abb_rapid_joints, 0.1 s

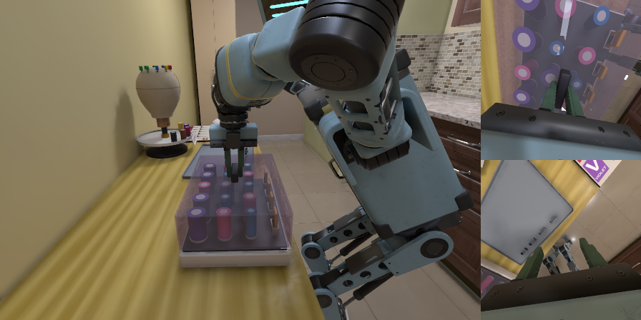R joints 143 67 -78 119 -68 112 -95, 402 -327 219, 0 0 -100, -47 -88 0, 70. L joints 1 133 45 128 121 -72 -21, 395 235 153, 0 0 -100, -99 -16 0, 18. Torso joints 311. Base. Camera 293 790 414, 14 -92 -38, -99 -15 -2
T_ROB_R: MoveAbsJ [142.9,67.1,-78.2,118.8,-67.5,111.8,-94.8], vmax, fine, tool0;
T_ROB_R: g_MoveTo 70.3;
T_ROB_L: MoveAbsJ [1.4,132.9,44.9,127.8,121.4,-72.4,-20.6], vmax, fine, tool0;
T_ROB_L: g_MoveTo 17.8;
Set_torso [311.1];
Set_base [0.0,0.0,0.0];

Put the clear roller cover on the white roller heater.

T_ROB_L: MoveAbsJ [0.8,133.0,44.4,128.3,120.5,-71.4,-20.1], vmax, fine, tool0;
T_ROB_L: g_MoveTo 11.8;
Set_base [0.0,0.1,0.0];
